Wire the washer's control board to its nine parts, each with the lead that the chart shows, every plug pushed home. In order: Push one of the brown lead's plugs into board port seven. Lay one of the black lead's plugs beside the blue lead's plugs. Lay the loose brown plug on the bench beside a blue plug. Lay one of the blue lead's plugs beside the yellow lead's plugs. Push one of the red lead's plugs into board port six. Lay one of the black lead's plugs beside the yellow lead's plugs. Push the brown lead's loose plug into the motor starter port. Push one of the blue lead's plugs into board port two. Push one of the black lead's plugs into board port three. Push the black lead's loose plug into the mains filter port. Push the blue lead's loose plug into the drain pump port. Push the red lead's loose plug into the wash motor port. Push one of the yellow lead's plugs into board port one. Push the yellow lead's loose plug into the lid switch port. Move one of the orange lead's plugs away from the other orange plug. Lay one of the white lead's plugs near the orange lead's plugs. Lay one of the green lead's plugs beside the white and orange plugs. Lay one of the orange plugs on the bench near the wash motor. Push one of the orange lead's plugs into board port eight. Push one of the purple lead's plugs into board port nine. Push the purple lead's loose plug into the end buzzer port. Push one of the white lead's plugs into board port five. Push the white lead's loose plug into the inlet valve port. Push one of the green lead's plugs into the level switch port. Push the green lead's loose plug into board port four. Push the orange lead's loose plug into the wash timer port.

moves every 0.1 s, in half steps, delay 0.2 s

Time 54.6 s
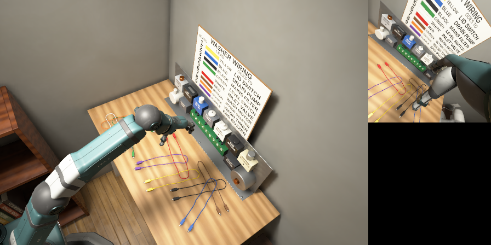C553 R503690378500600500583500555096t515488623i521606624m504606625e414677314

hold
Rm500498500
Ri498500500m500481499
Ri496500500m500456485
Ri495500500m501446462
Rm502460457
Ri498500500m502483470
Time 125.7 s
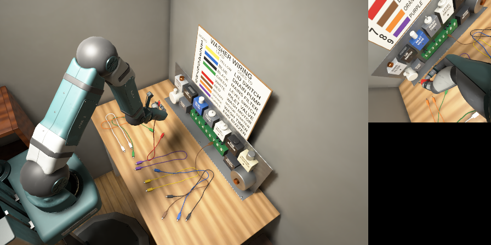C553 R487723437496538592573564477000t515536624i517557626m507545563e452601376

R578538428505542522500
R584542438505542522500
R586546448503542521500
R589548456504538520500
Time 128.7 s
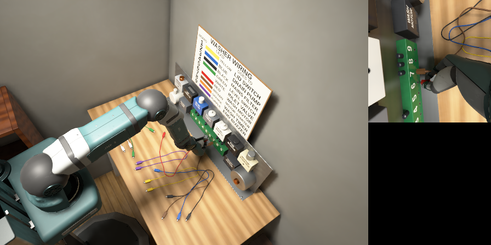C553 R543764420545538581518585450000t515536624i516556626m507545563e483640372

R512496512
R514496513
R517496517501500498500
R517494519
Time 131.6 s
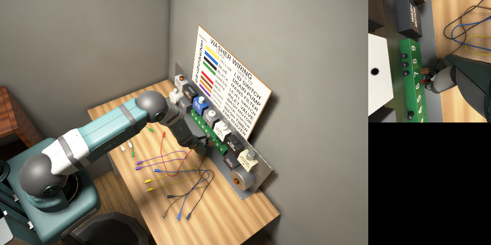C553 R545764422545539580516585450000t512537624i516557626m507545563e483642372

R498498510
R494498508
hold
hold
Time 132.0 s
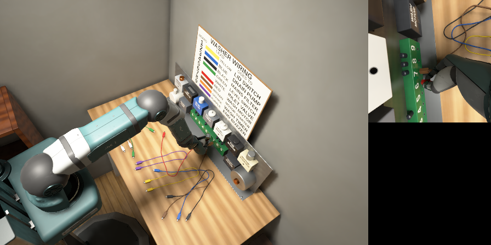C553 R545764422545538581517585451000t514537624i516557626m507545563e483641372

R502496510
R505496513
R508494515
R513494519
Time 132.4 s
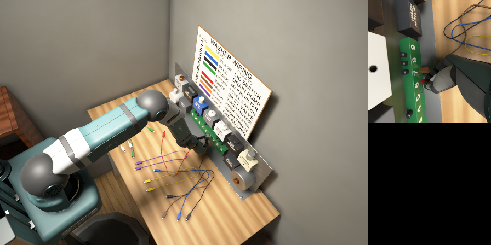C553 R545764422545538581517585450000t515537624i516557626m507545563e483641372

R515494520
R517494521
R518494522
hold
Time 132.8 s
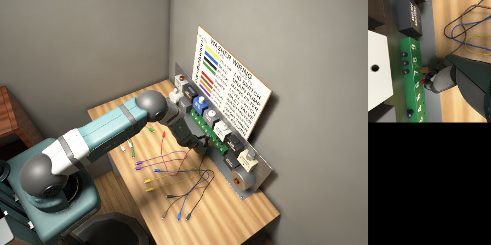C553 R545764422545539581516585450000t514537624i516557626m507545563e483641372

hold
R516496518
R517496517
R516492518502498496500
R516490518
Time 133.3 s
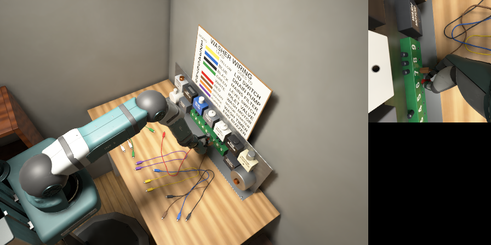C553 R545764422545539581516585450000t514537624i516557626m507545563e483641372

R514492522
R513492524
R512494526502496496500
R512498526
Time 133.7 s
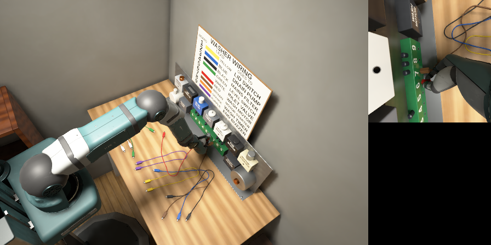C553 R545764422545539580516585450000t514537624i516557626m507545563e483641372

R513500524
R514500522
R515500520
R517498517
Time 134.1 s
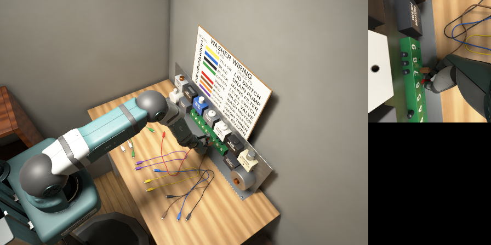C553 R545764422545539581516585450000t514537624i516557626m507545563e483642372

R517496517
R517494517
R517494521
R517494526
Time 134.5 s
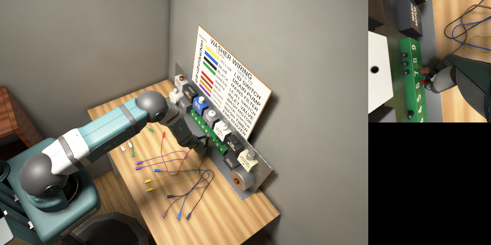C553 R545764422545539581516585450000t514537624i516557626m507545563e483642372

hold
hold
R507498512501498498500
R501500503500500500500
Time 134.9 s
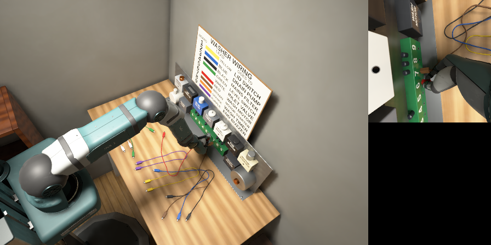C553 R546764422545539580516585450000t514537624i516557626m507545563e483642372

R501502503t503518493i503481492m500500502
R500500504t502504498i501496497m500499507
Rt501494500i499507500
Rt501493500i499508500m499500508
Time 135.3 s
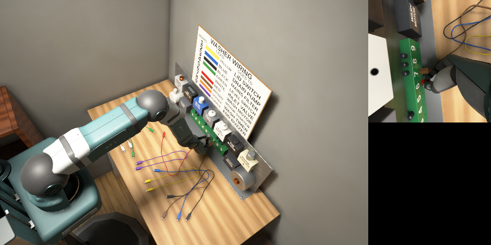C553 R545764422546539580515585450000t514536624i516557626m507544564e483641372

Rt501493500i499508500
Rt500497500i499507500m500499503
R501502503500500500500m500500502
R497500501i500505501
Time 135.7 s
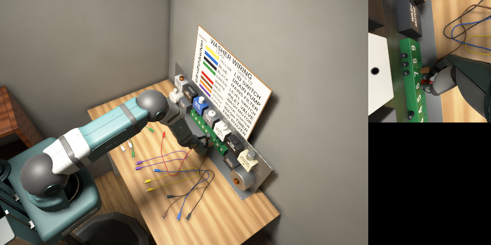C553 R545764422545539580516585450010t515528624i515563625m506544573e483641372

R487494490
R473484476
R463474467
R456464466i499501500
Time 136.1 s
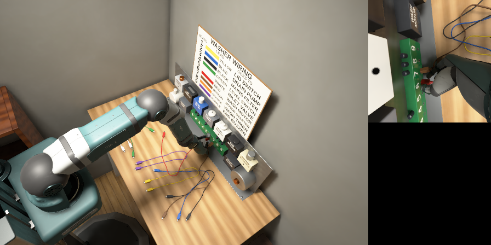C553 R544763420545539580515585450012t515528624i515567625m506544574e483638372

R446448468i499498500
R437434466500496500500i500497500
R435432450495492496500
R444442432490486489500t500497500i500501500
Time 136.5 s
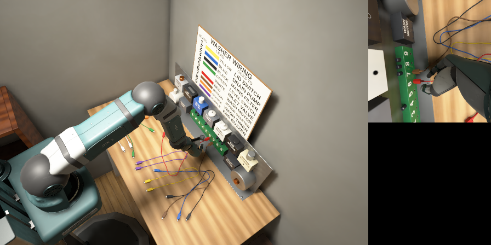C553 R536756414545539580515585450012t515528624i515568626m506544575e481629370

R464462412483478481500
R481482398476474476500
R490494389472472476500
R493496388470474475500
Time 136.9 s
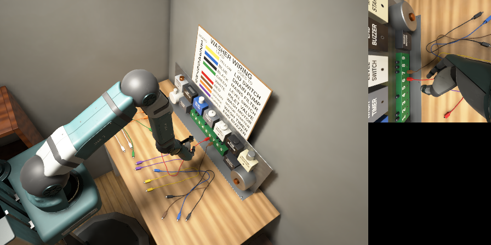C553 R524744400540541582527580446014t515526624i515567626m506544574e477615364

R494496387467476476500
R494496387465478477500
R494496387464478479500
R493496388463480480500
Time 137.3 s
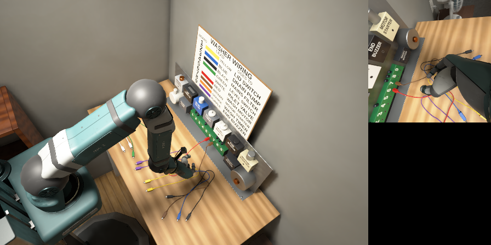C553 R522743374533554577553557438015t515525624i515567626m506544575e484612348

R493496388460480481500
R493496388459482483500
R493498388458484487500
R492504390457484489500
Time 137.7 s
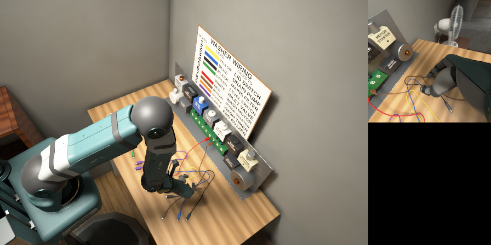C553 R520743350531570565570530435015t515525624i515567626m506544575e488612333

R494520400460486492500
R494536418465488495500
R495544449478492496500
R498542477
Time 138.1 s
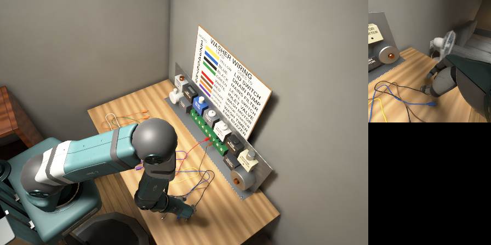C553 R518745331530583548577508437015t515525624i515567626m506544575e490613322

R500526491
R499510497
R499502497500500500500
hold
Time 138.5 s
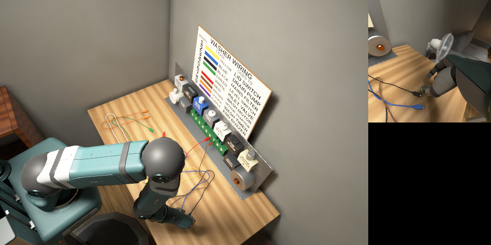C553 R518753324530587540579500439015t515525624i515567626m506544575e494622317

hold
hold
hold
R505520509503500499500t500501500
R509544518504500495500
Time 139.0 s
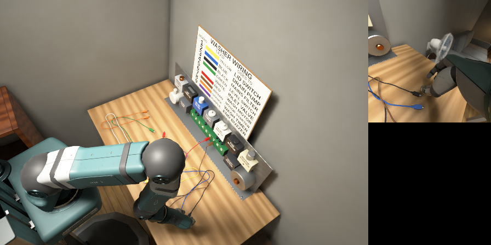C553 R518753323530587540579500439015t515525624i515567626m506544575e494622317

R513568524507500494500
R514578526507498494500
R510576520504498495500
R506566511504500497500
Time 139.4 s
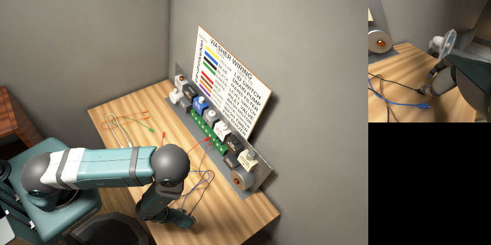C553 R520763327532584543580500439014t515526624i515567626m506544575e498632319

R502552505
R500536500
R498518499
hold
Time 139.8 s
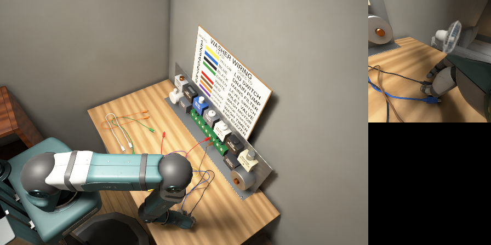C553 R521777330534583545580500440014t515526624i515567626m506544575e501650321

hold
Rt500504500i500494500
hold
Rt500504500i500494500
Rt500504500i501493500
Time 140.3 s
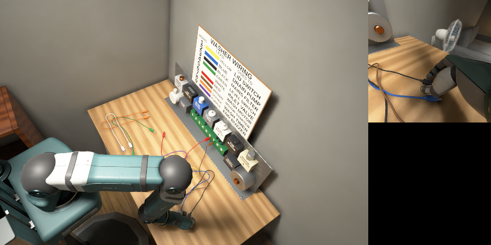C553 R521778330534583545580500440011t515528624i515564626m506544574e501650321

Ri501494500
Rt500504500i501493499
Rt500502500
Rt501505499i501493498m500500499
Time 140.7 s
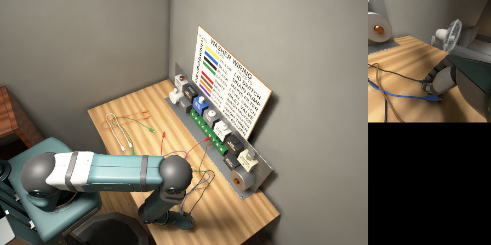C553 R521778330534583545580500440004t515532624i516557626m506544574e501650321

Rt501511497i502488496m500500497
Rt502516495i503485494
Rt501516494m500500497
Rt501517494i502484494m500500497
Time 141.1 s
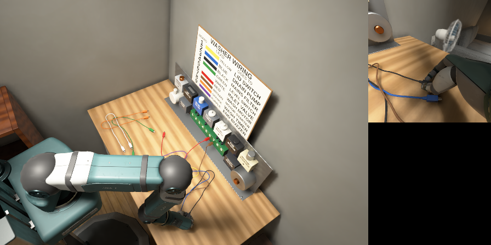C553 R521778330534583545580500440002t515533625i516555626m506544573e501650321

Rm500500497
Rt502516495m500500497
hold
Rm500500497
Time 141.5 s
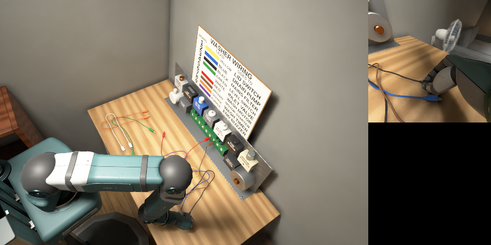C553 R521778330534583545580500440001t515534624i516555626m506544569e501650321

hold
R503496499m500500497
R506478496505506503500
R511456496512512508500m500501497
R514428498521520512500
